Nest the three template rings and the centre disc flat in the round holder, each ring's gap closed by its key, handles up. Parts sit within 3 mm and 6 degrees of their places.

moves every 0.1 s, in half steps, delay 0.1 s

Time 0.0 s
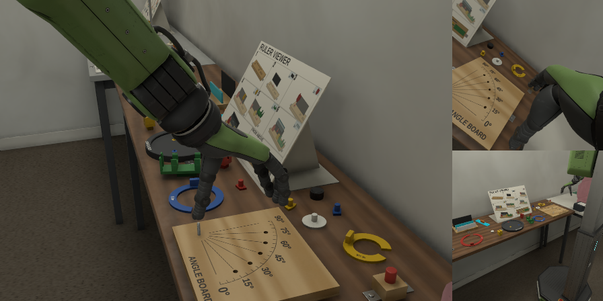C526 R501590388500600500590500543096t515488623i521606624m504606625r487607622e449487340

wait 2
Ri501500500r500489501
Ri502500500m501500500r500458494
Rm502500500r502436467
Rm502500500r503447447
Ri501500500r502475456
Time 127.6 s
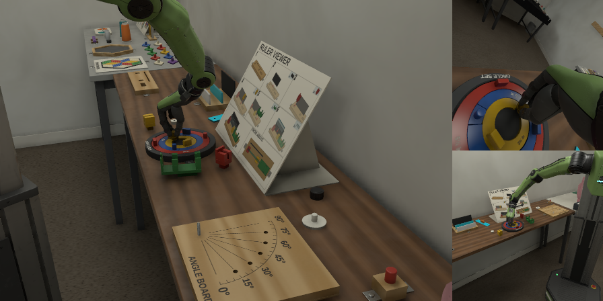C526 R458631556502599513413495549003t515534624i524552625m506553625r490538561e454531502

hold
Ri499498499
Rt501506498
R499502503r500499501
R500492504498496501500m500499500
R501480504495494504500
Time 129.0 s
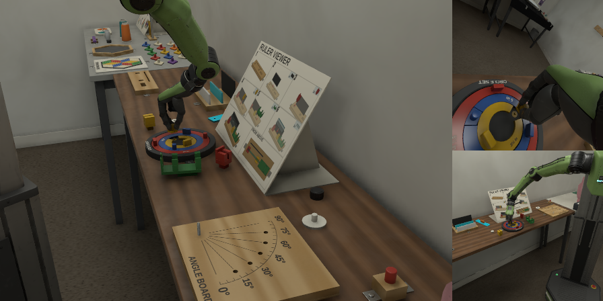C526 R459625556498600509411494545004t516535624i524553625m506554626r491535565e454527505

R497518503500500483500
R496518501500498483500
R497514499500500485500
R499512496503500490500
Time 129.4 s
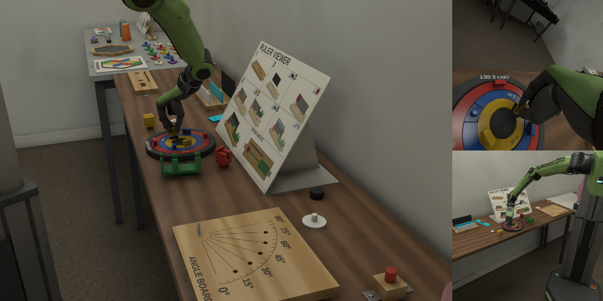C526 R459629557508599508411503545004t516535624i524553625m506554626r490535565e454525506

R499508496
R497506497502500499500
hold
hold
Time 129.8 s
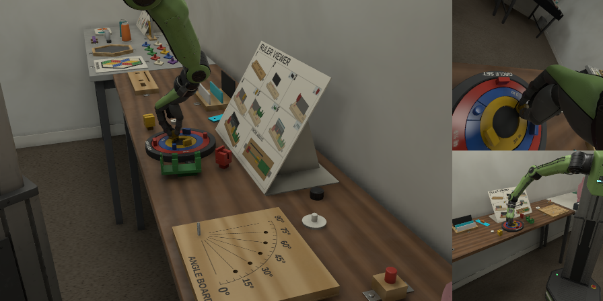C526 R458631556511599510411505545004t516535624i524553625m506554626r490535565e454525505

R499502498501500502500
R499502498502502506500
R501504497505502507500
R502504499504502505500
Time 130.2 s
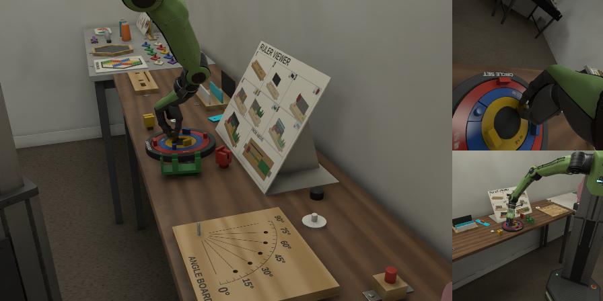C526 R458631556509599511411503546004t516535624i524553625m506554626r490535565e454527504

R502506499
R501504502503500501500
R501502502504498500500
hold
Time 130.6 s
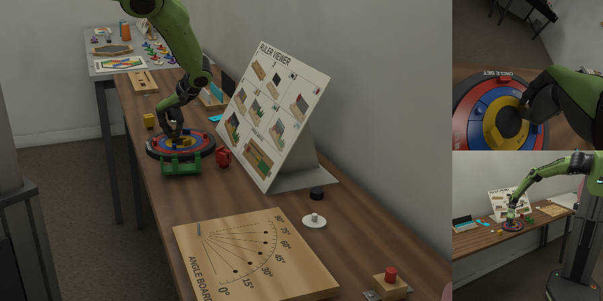C526 R458632556507599513411500546004t515535624i524553625m506554626r490535565e454529503

hold
Rt501504499i499498499
Rt500501500i500499500m500499500
Rt500499500i500501500m500501500
Rt500498500i500502500m500502500
Rt500497500i500504500m500504500
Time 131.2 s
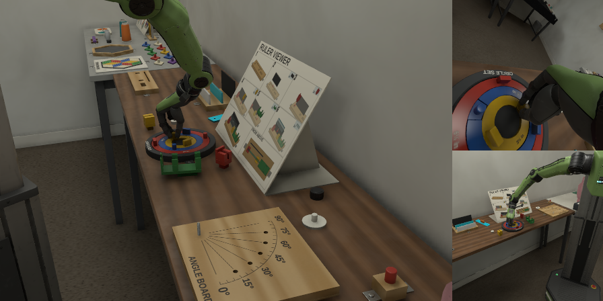C526 R459632556507599514411500545006t515533624i524554625m506555626r490535565e454529503

Rt500496500i500505500m500505500
R500500500t500495500i501510500m500510500r500502501
Rt500498500i500511500m500507499r500504501
Ri500511500r500504501
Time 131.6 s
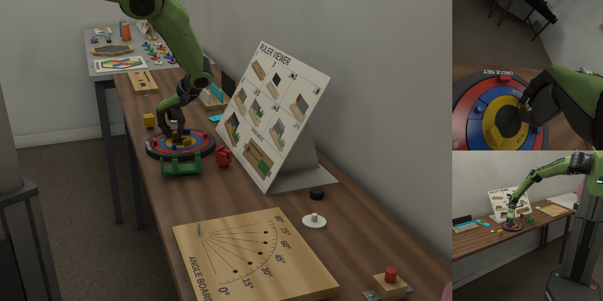C526 R459632556507599514411500545019t515529624i524562625m506563625r490537566e454529503

Ri499508501m500501500r500503500
R500498500
R501486502496498501500
R501474502493496505500i500501501
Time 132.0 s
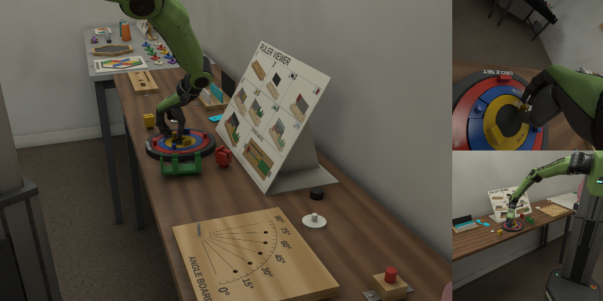C526 R459631556506599513411500545022t515529624i523569625m506564625r490539566e454528504

R498470501490498508500i500496500
R495470498487502510500i500495500
R494470496483508511500
R491472493482510514500i500498500
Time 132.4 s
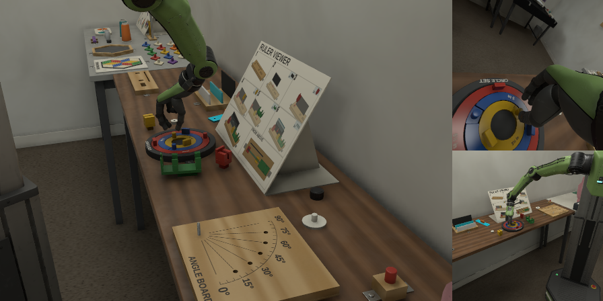C526 R458625556499600503411498546020t515529624i523565626m506564625r490540566e454525507

R487474490480512514500r500501501
R486474486478516515500
R483478483477518518500
R482480481475518518500
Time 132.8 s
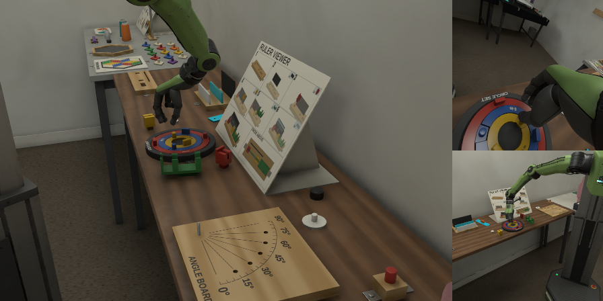C526 R454619553486598487417496556020t515529624i523564626m506564625r490540566e454522508

R484484481474516517500
R484486482476514516500
R485488484480512514500
R486488486484512513500
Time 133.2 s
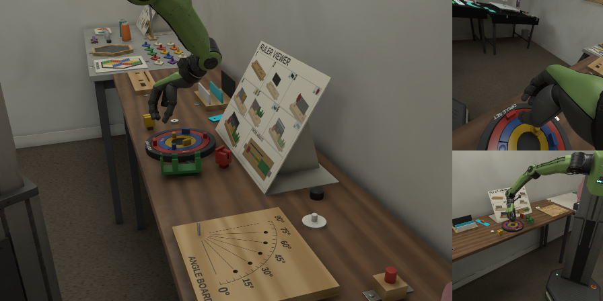C526 R451616548473592473425497566020t515529624i523564626m506564625r490540567e454523508

R489490487487510510500
R492492490488508507500
R495494493493504505500
hold
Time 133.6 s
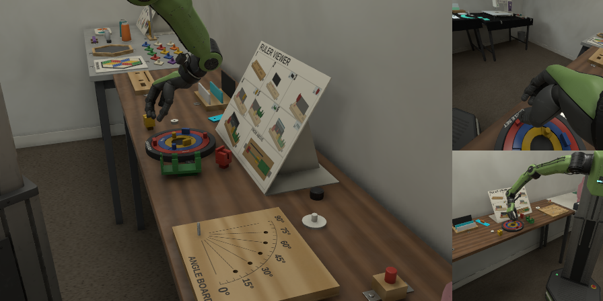C526 R449614546466588467429498570020t515529624i523564626m506564625r490540567e454523508

hold
hold
B496500493
B490500481
B483501466
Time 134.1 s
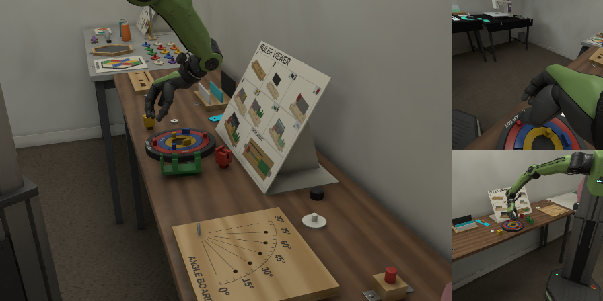C526 R450614545465588467430499571020t515529624i523564626m506564625r490540567e457523504

R506500493 B476501453
B470502443
B466502435
R501498497 B464502430
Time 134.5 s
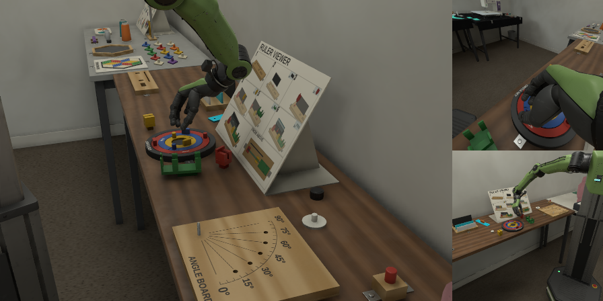C526 R475614521461588473441498581020t515529624i523564626m506564625r490540567e476523478

B462503427
B462503426
B463503430
B466502436
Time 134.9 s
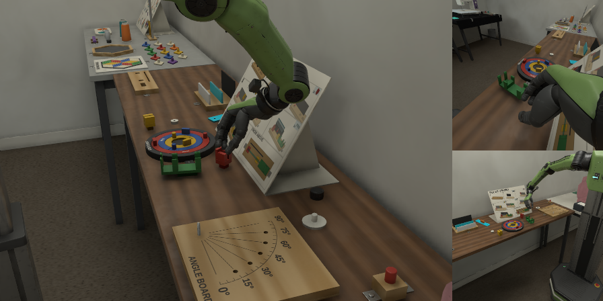C526 R503614481456588483461498592020t515529624i523564626m506564625r490540567e495523438

B470502443
B476501452
R497500503 B482501464
R498500505 B488501478
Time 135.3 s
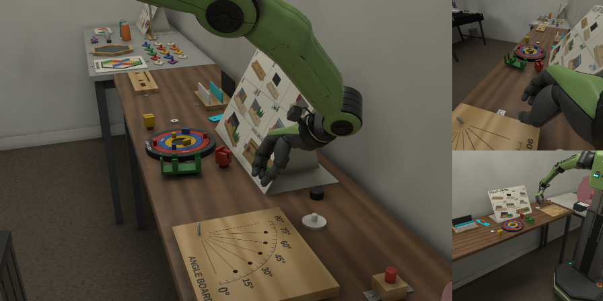C526 R517614448453588491476498597020t515529624i523564626m506564625r490540567e502523410

R498500505 B495501491
R497500508
hold
R499500503
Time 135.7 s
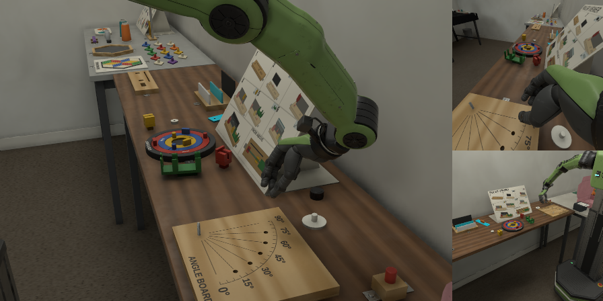C526 R519614443453588492479498598020t515529624i523564626m506564625r490540567e502523408

hold
hold
hold
hold
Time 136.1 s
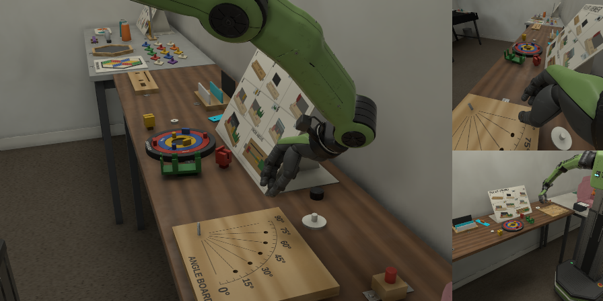C526 R519614443453588492479498598020t515529624i523564626m506564625r490540567e502523407

hold
R514504503502504493500t500497500i500503500m500503500 B500500500
R529508508501508487500
R539510512502510484500
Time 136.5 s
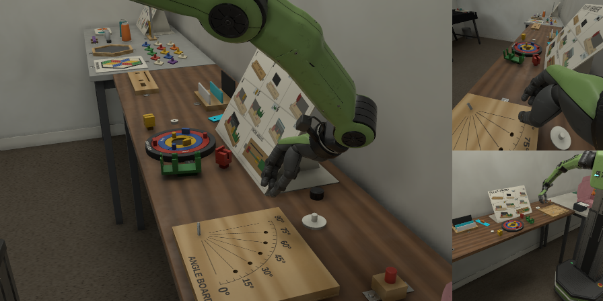C526 R521615443456590493481498598022t515528624i523566626m506566625r490540567e502524408

R546510514503510480500
R551512514504512477500
R551512514505514479500
R546510512503512480500
